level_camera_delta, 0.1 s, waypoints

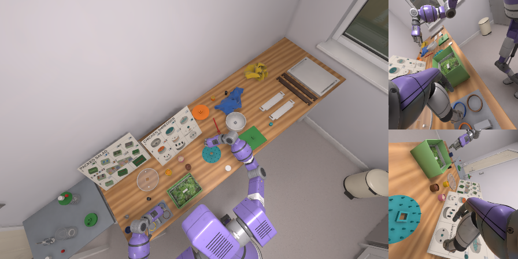R -7 1285 457, -28 81 52, -89 -1 -46, 32, tips 16 14 124, 15 79 126, 6 44 74, -10 40 66. L -349 1351 -22, -10 100 0, -71 -7 -70, 33, tips 15 -14 124, 15 -80 126, 6 -43 74, -10 -40 66. Base. Camera 1471, -8 92 39, 100 9 0

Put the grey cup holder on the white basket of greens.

R500500500500500499500t501499500i500501500m500500500r500500499 L460541465499514489501t500501500i500499500m500500499r500500499 B500500500
